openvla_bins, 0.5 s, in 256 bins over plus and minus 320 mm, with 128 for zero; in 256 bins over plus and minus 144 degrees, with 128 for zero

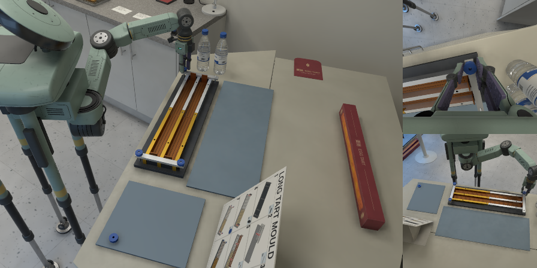R -84 -324 1561, -5 72 69, 45 -60 66, 26. Base. Camera 933, 5 -72 -69

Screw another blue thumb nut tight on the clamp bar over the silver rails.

128 128 128 125 166 165 46 128 128 128
